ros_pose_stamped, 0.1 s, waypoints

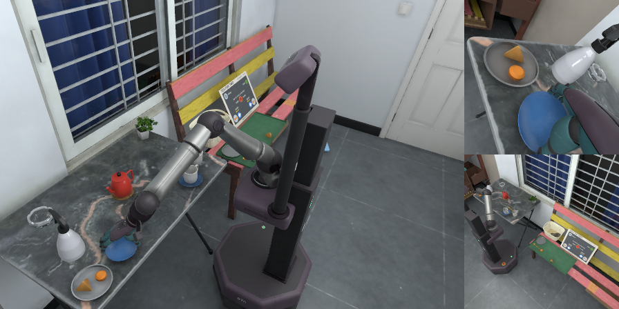R 361 575 768, -8 -6 -99, 81 57 -10, 96, tips -1 7 125, 21 126 111, 4 126 112, -12 125 110, -29 121 89. Base. Camera -244 1042 1771, 33 -71 -62, -88 -47 7
pose: {position: {x: 0.3608, y: 0.5750, z: 0.7678}, orientation: {x: -0.459, y: -0.887, z: 0.045, w: 0.021}}
gripper: {position: 0.0960}
thumb: {thumb_x: -0.0011, thumb_y: 0.0067, thumb_z: 0.1247}
index: {index_x: 0.0212, index_y: 0.1256, index_z: 0.1111}
middle: {middle_x: 0.0043, middle_y: 0.1262, middle_z: 0.1125}
ring: {ring_x: -0.0125, ring_y: 0.1248, ring_z: 0.1095}
little: {little_x: -0.0292, little_y: 0.1206, little_z: 0.0887}
base: {forward: 0.0000, left: 0.0000, turn_left: 0.000}

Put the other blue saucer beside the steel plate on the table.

pose: {position: {x: 0.3604, y: 0.5744, z: 0.7546}, orientation: {x: -0.463, y: -0.885, z: 0.040, w: 0.019}}
gripper: {position: 0.0902}
thumb: {thumb_x: -0.0002, thumb_y: 0.0151, thumb_z: 0.1257}
index: {index_x: 0.0209, index_y: 0.1222, index_z: 0.1130}
middle: {middle_x: 0.0040, middle_y: 0.1239, middle_z: 0.1135}
ring: {ring_x: -0.0124, ring_y: 0.1241, ring_z: 0.1099}
little: {little_x: -0.0287, little_y: 0.1208, little_z: 0.0887}
base: {forward: 0.0002, left: 0.0007, turn_left: 0.000}
